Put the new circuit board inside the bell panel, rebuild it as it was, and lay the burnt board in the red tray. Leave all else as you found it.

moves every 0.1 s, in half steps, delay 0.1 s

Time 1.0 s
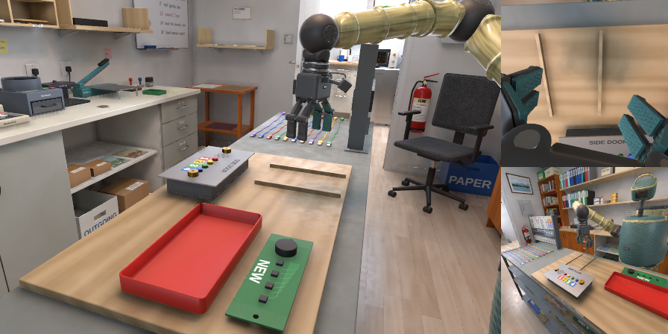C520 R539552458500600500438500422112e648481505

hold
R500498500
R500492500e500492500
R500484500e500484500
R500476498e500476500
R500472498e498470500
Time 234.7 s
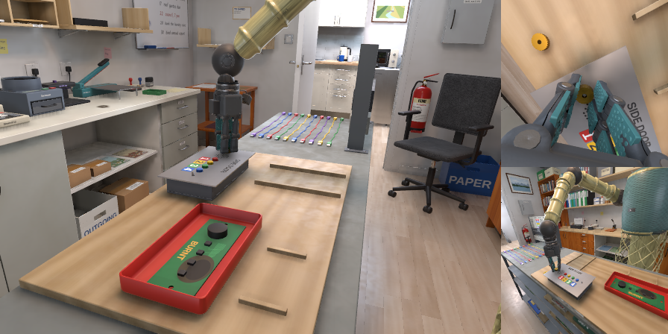C520 R486569487500600499545500411022e577433483

R500498500
hold
R500500502500486500500
R500500500500446500500
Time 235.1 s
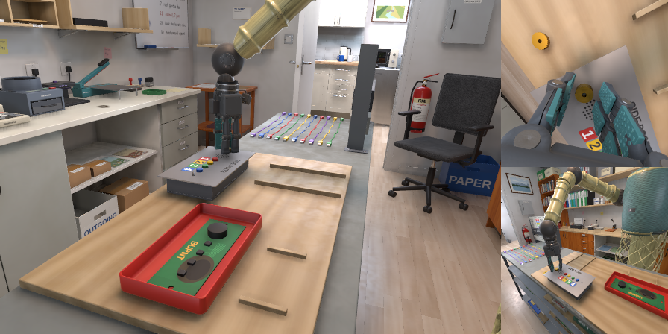C520 R486569487500600499547500412038e577433483

R500500500500408500500
R500500500500392500500
R500500500500390500500e517526527
R500500500500390500500
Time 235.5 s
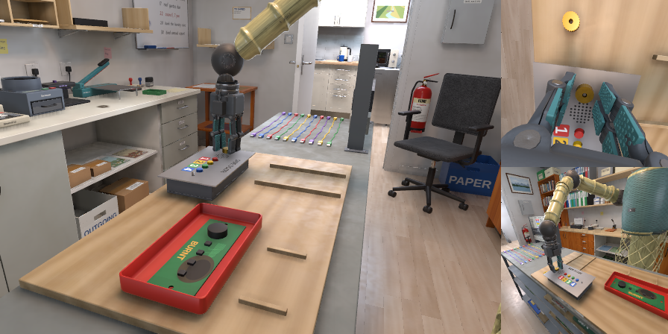C520 R486569487500600499591500460038e581438489

R502500498500388500500
R500500500500390500500
R500500500500390500500
R500500500500392500500
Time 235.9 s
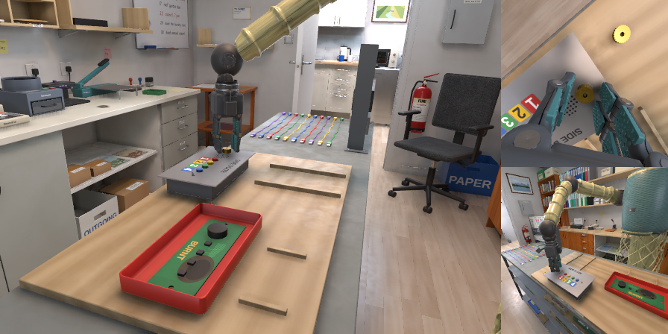C520 R486569487501600499592500540038e585444494

R500500498500394502500
R500500500500394500500
R500500500500396500500
R500500498500396500500
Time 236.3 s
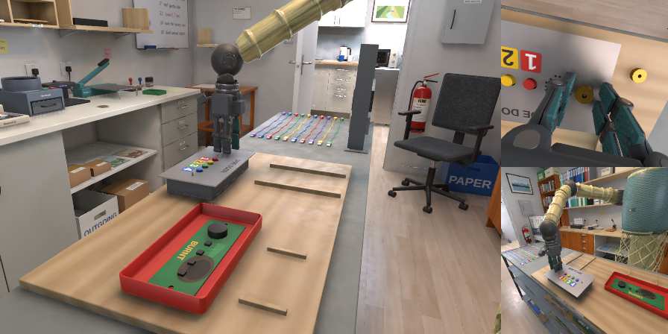C520 R486569487501600500535500594038e588450498

R500500498500394500500e512514510
R500498500500394500500
R502500500500396500500
R500500500500396500500
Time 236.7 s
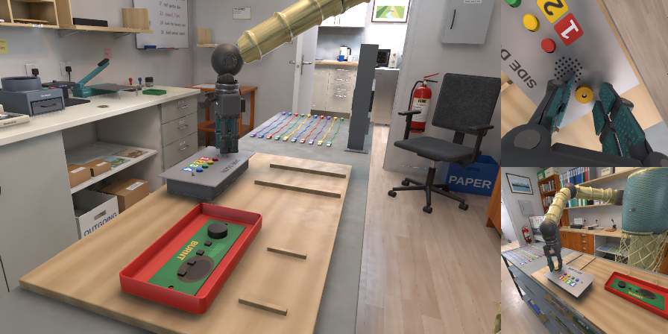C520 R486569487500600500458500591038e590454501

R500500500500394500500
R500500500500394500500
R500500498500394500500
R500500498500396500500e510528510
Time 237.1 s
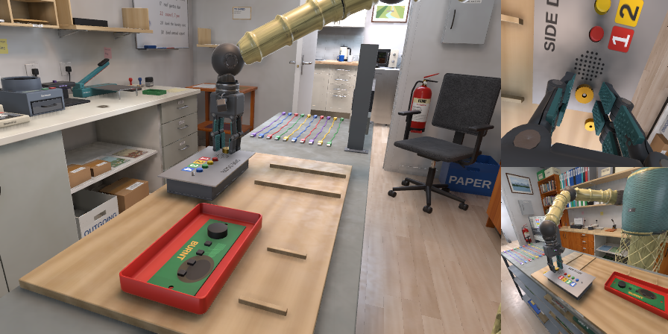C520 R486569487500600500406500534038e592458503

R500500498500396500500
R500502500500394500500
R500498500500394500500
R500498500500416500500
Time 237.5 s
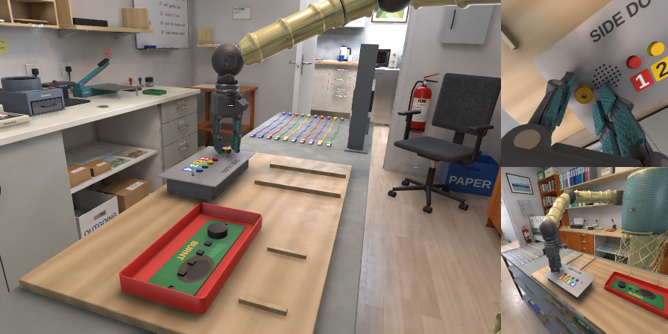C520 R486569487500600500410500457038e594463505

R500500500500456500500
hold
hold
R500500498502502500479
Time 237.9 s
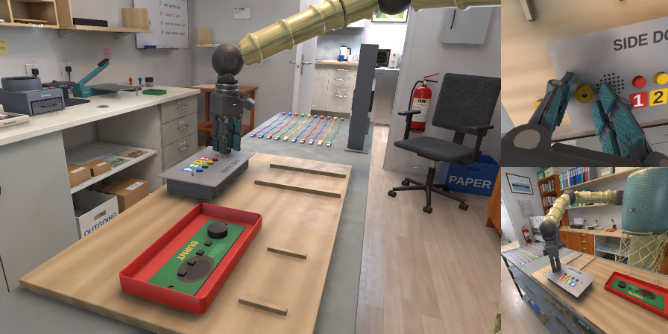C520 R486569487500600499426500433038e595465505

R500498498502508500500
R500498500500544500500e493478493
R500500500500584500500
R500500500500602500500
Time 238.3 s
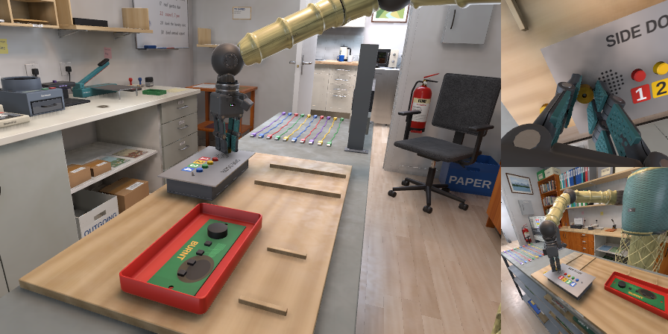C520 R486569487500600500413500451021e594463504

R500500500500604500493
R500500500500606500504
R500500500500606500500
R500500500500606500500
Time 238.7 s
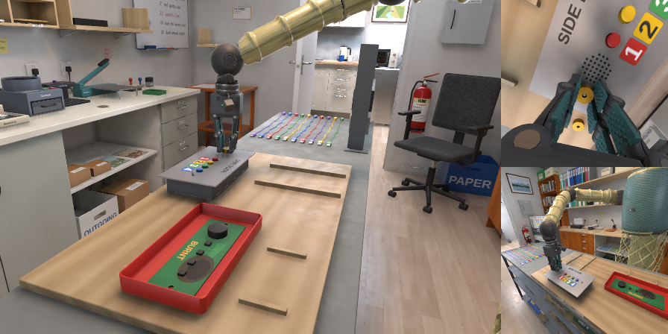C520 R486569487500600500404500527021e592459503

R500500500500606500500
R500500500500604500500
R500500500500604500500e490474488
R500500500500606500500
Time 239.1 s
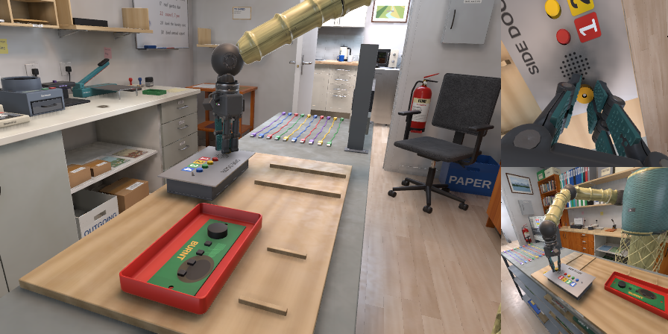C520 R486569487500600499451501587021e591456502

R500500500500606500500
R500500500500606500500
R500498500500606500500
R500498500500608500500
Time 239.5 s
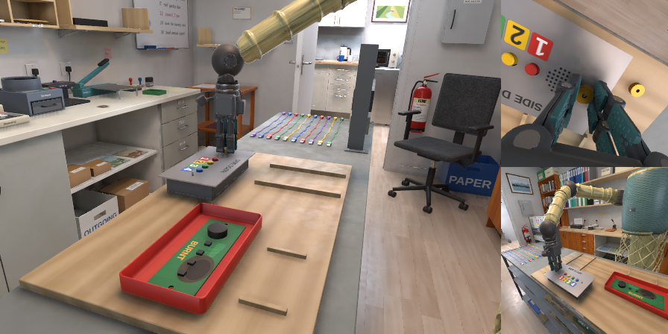C520 R486569487500600499527501596022e589451499

R500498500500610500490
R500498500500610500490
R500498500500610498500e479468474
R500498500500612498500
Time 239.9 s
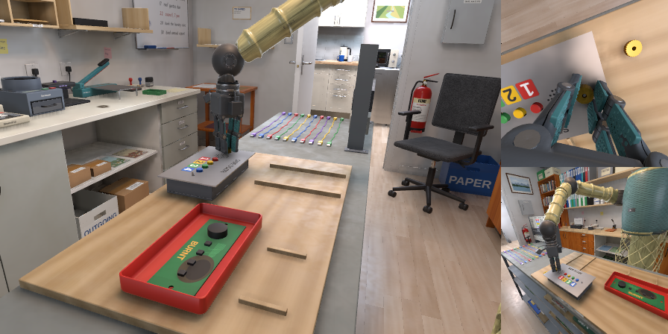C520 R486569487500600499588501548022e586446496

R500498500502612500500
R500498500502614500490
R500498500500614500490
R500498500500612500500
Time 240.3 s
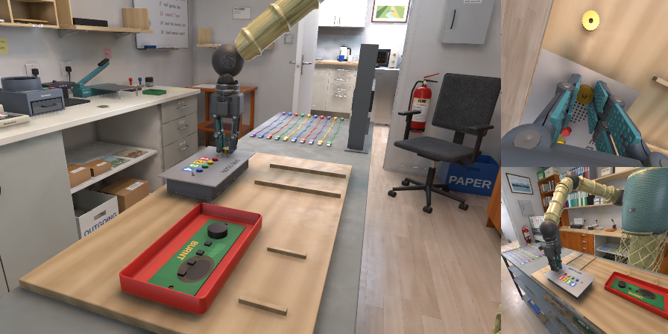C520 R486569487500600499595500468022e582440490

R500498500502612500500
R500498500502600500490
R500498500500558500490
R500498500500520500500
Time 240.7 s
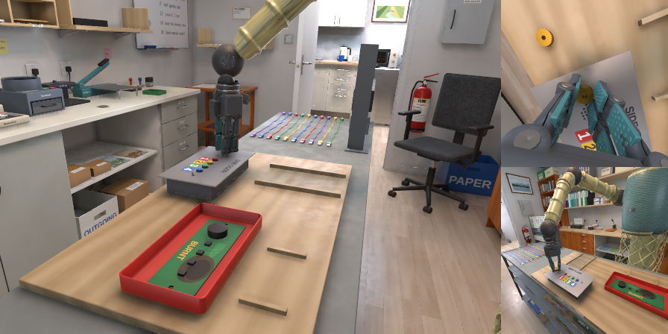C520 R486569487500600500549500413021e578434483

R500498500500504500493
hold
hold
hold
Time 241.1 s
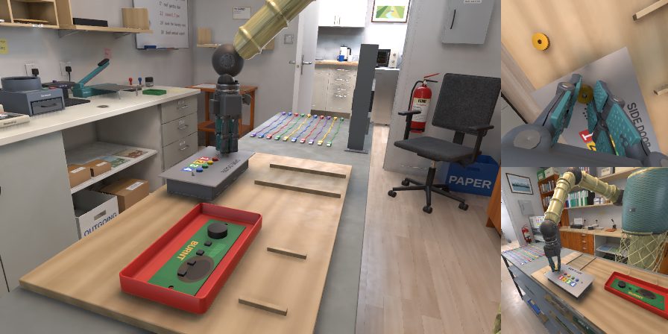C520 R486569487500600500545500411021e577433483

hold
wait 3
R500498500500500500517
hold
R500498500
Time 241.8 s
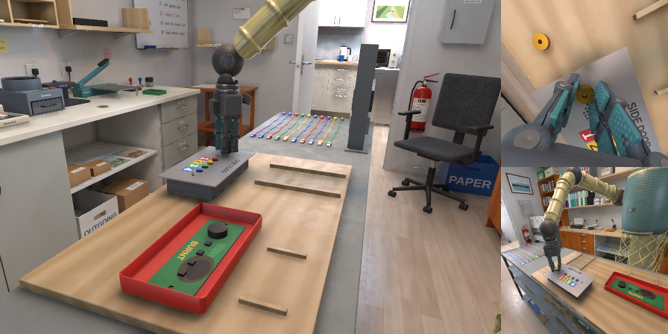C520 R486569487500600500545500411035e577433483

hold
R500496498
R500484498
R500474500500496500500
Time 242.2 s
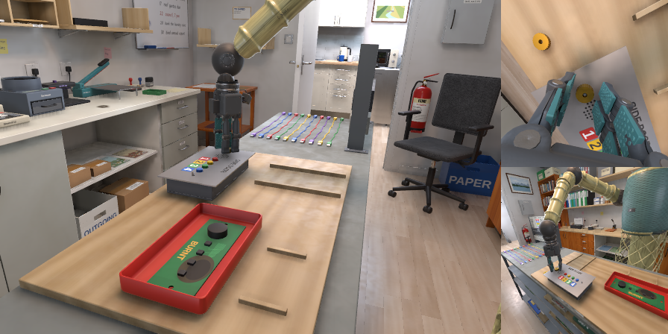C520 R486569487500600500545500411038e577433483

R500474500500486500500
R502482502500470500500e507492505
R500484510500446500500e516502517
R500484520500426500500
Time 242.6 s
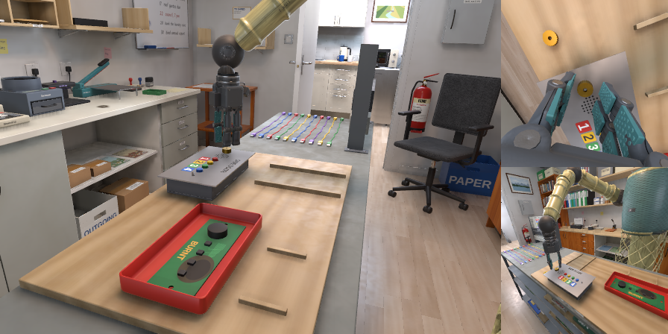C520 R486564488500600500560500420038e579430484

R502492532500414500500
R502500540500412500500
R500500543502410500500
R502500542502410500500
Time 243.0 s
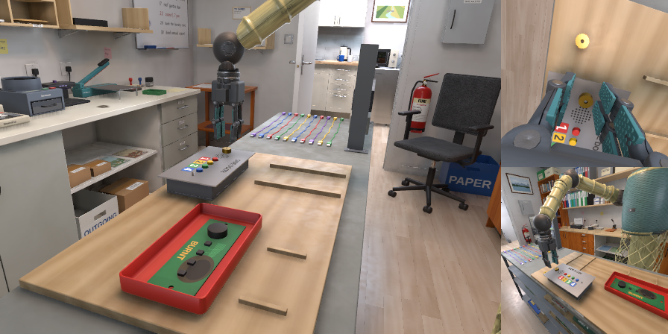C520 R486562495500600499596500471038e585436492

R500498543500410500500
R502500540500410500500
R500500543500410500500
R502506540500414500500
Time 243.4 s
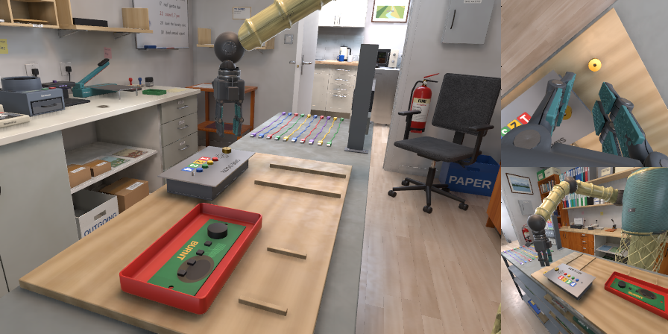C520 R486562504500600499593500538038e590444498

R501516536500422500500
R501532528500436500500
R499540516500462500500
R499538506500486502500
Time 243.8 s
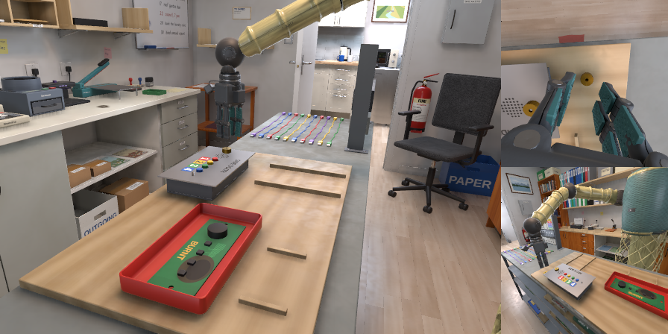C520 R486567512501600499561500579038e592453502

R500520498500496502500
hold
hold
R500500500
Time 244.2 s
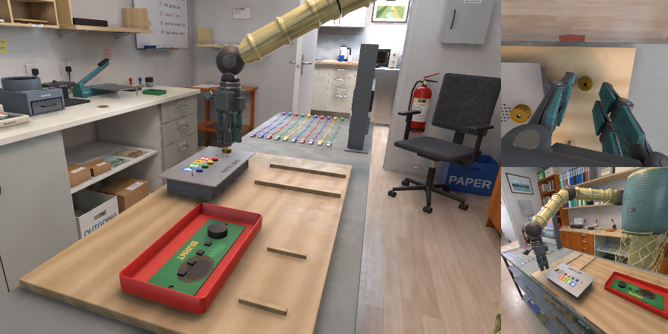C520 R486570512500600499558501581038e592457502

hold
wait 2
R500500500
hold
hold
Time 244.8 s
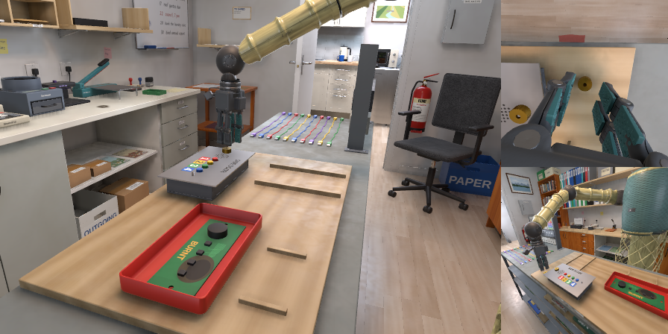C520 R486571512500600499558501581038e592457502

hold
R500512498e491500494
R500524498e489512494
R500534498502500498500
R502538500
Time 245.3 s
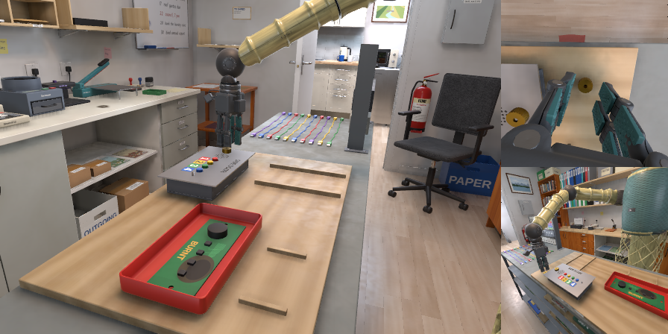C520 R486573512500600499558501581038e591458502

R502532500
R500524498
R500512498
hold
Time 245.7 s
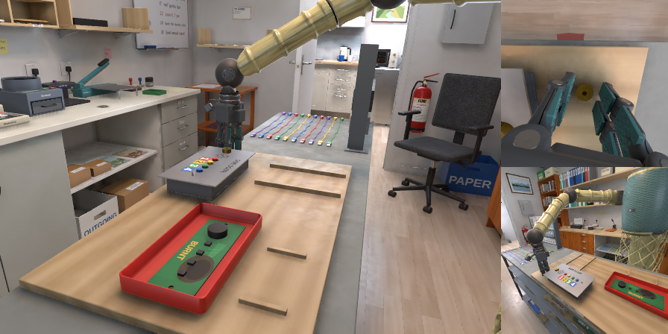C520 R486580512501600500558500581038e589462501

R500500500
hold
R500500498500500500482
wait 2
R500498500
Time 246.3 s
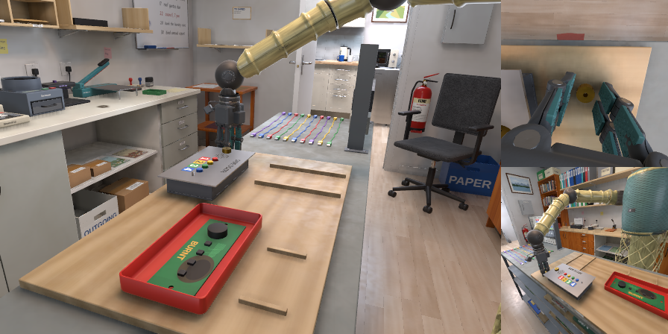C520 R486581512501600500558500581038e589463500

hold
hold
hold
hold
hold
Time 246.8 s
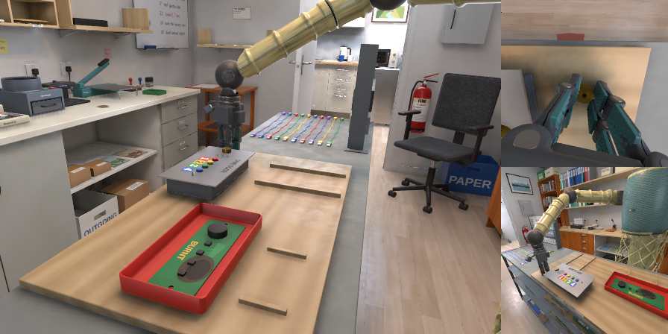C520 R486581512501600500558500581022e589463501

hold
R500488500500486500500
R500474500500470500500
R500454500500450502500
R500440498500434500500
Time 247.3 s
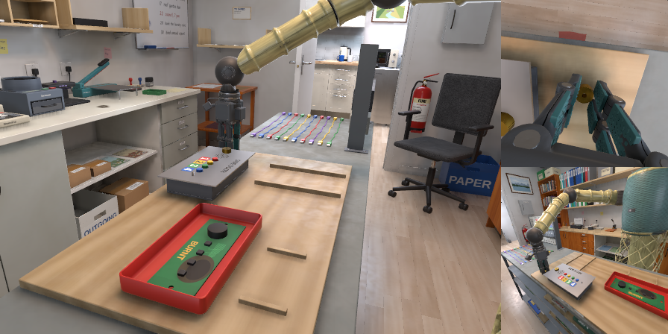C520 R486577512501600500546500589022e590462501

R499430494500420500500
R496434489500412500500
R490454467500410500500
R484474448500410498500
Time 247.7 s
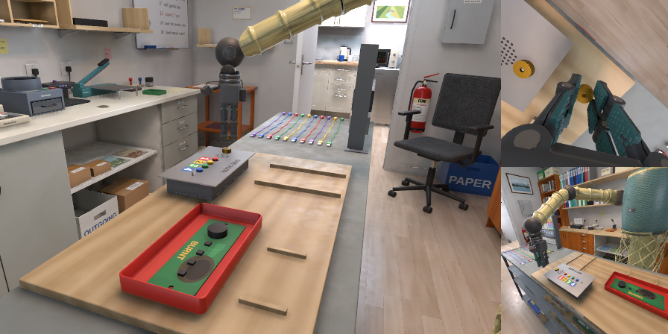C520 R486564510500600500486500599022e594456504

R479492433500410498500
R476498425500410500500
R477500423500410500500e476504482
R477498423500410500500e474504481
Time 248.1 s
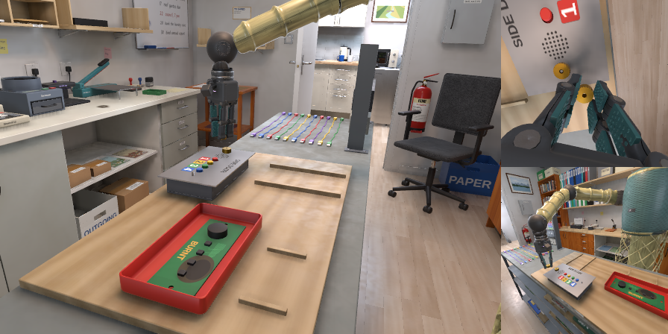C520 R481562495500600500427500569022e592456502

R478500425498410500500e476510482
R477500423498410500500
R478500425500410500500
R477498423500408500500
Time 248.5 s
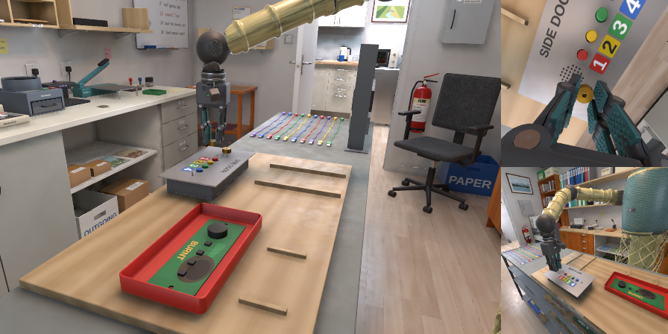C520 R476562479500600500400500508022e586458498

R477500423500410500500
R476500425500410500500
R478500425500410500500
R478500425500410500500
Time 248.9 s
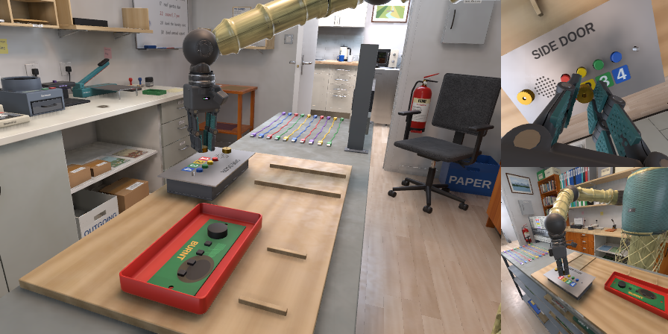C520 R471562463500600500418500443022e580460492

R477498423500410500500
R478498425500412500500
R479500435500422500500
R484504448500436500500
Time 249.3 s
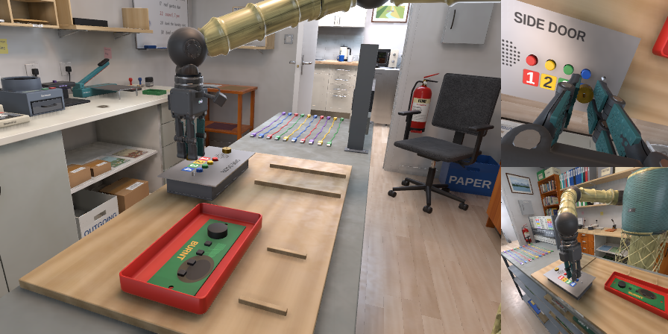C520 R466561447500600500470500405022e573463486

R492514467500460500500
R497522482500480500500
R499516494500492500500
hold
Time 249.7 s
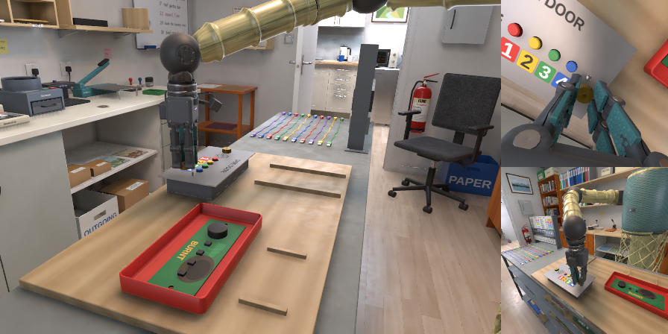C520 R464565441501600500496500400022e569466481

hold
hold
hold
R508500499
R518500499498500502500
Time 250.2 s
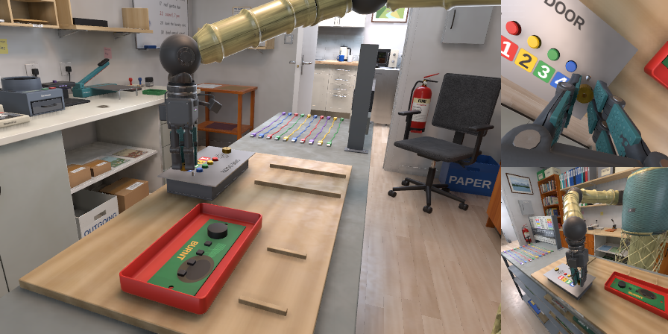C520 R464565440501600500497500400022e569467481

R522498500
R520500500
R512502498
R504504499
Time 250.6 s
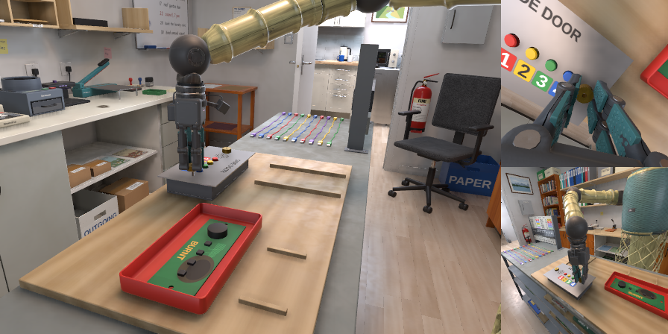C520 R469565440499600499497499400022e572466484

R500506500
R500508500
R500508500
R500510500
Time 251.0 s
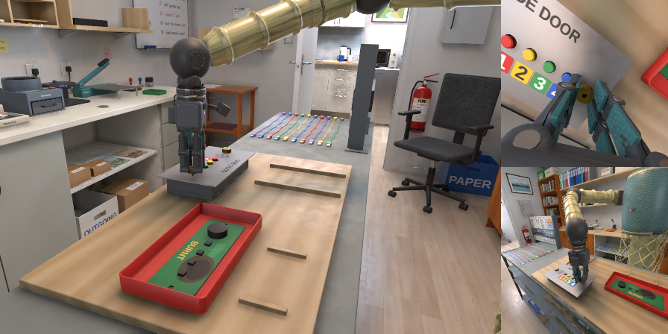C520 R469567440500600499497499400022e572466485

hold
R500502500500500500497
hold
hold
